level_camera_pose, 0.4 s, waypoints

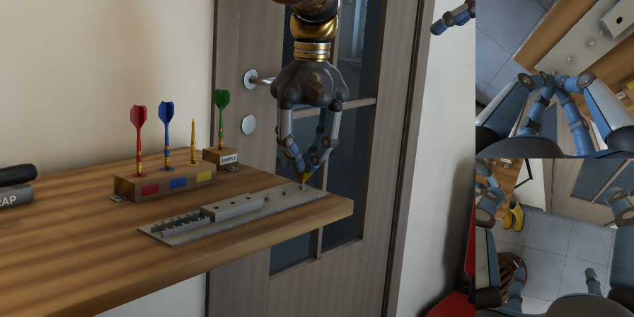R 446 114 1139, -51 77 38, 85 41 33, 195, tips 0 -110 179, 109 0 179, 0 109 179, -109 0 179. L 129 307 1055, 0 100 0, -71 0 -70, 2, tips 0 11 177, 11 0 178, 0 -10 178, -11 0 178. Base. Camera 363, 1 28 96, 100 -4 0
R611528535449577538585541533195t500500500i500500500m500500500r500500500 L532577514500600500429500430002t500500500i500500500m500500500r500500500 B500500500

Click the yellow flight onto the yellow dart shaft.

R612528535449577538585540533195 L526565515500600500439500421000t500482489i474500482m500526481r528499481
